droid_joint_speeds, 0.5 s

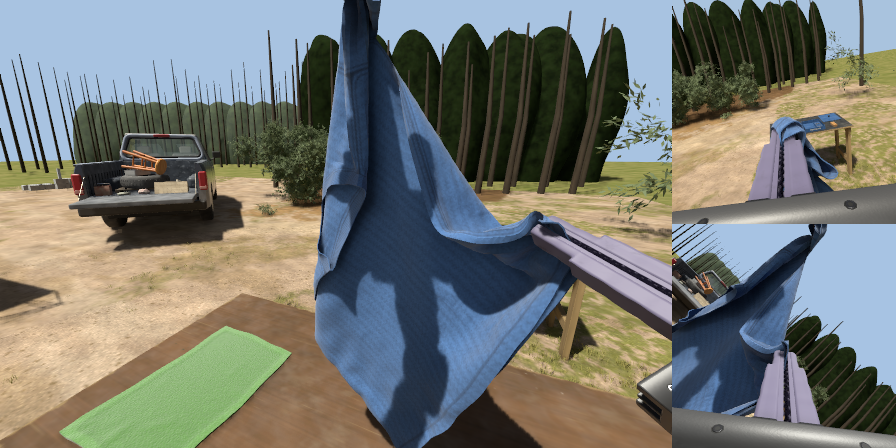R joints 56 45 -41 138 16 -41 16, 481 -33 1341, 71 65 27, 38 -67 63, 3. L joints 151 38 -92 80 76 -67 43, 553 218 1636, 100 -7 -6, -7 -100 -1, 3. Torso joints 400. Base. Head 26 14. Camera 154 41 1419, 87 42 -25, 44 -90 0

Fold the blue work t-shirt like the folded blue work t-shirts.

[0.71, 0.70, -0.08, -0.37, 1.98, 0.41, -0.55, 1.00, -0.16, 0.23, 0.29, -0.13, 0.60, 0.08, -0.71, 1.00, 0.000, 0.000, 0.000, 0.000, 0.00, 0.00]
